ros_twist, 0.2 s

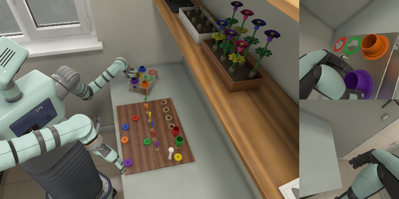R 481 38 363, 0 0 -100, 100 0 0, 81, tips 13 -10 103, 18 89 104, 3 90 105. L 86 694 98, 1 0 -100, -29 -96 0, 32, tips 12 -15 104, 17 -59 105, 3 -59 105. Base. Camera 782 -175 1096, -37 57 -74, 83 55 1

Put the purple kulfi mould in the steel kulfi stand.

right_twist: {linear: {x: 0.000, y: 0.000, z: 0.000}, angular: {x: 0.00, y: 0.00, z: 0.00}}
right_gripper: {position: 0.081}
right_thumb: {thumb_x: 0.000, thumb_y: 0.000, thumb_z: 0.000}
right_index: {index_x: 0.000, index_y: 0.000, index_z: 0.000}
right_middle: {middle_x: 0.000, middle_y: 0.000, middle_z: 0.000}
left_twist: {linear: {x: 0.000, y: 0.000, z: -0.004}, angular: {x: 0.00, y: 0.00, z: 0.00}}
left_gripper: {position: 0.032}
left_thumb: {thumb_x: 0.000, thumb_y: 0.036, thumb_z: 0.005}
left_index: {index_x: 0.000, index_y: -0.026, index_z: 0.005}
left_middle: {middle_x: 0.000, middle_y: -0.015, middle_z: 0.005}
cmd_vel: {linear: {x: 0.000, y: 0.000}, angular: {z: 0.00}}
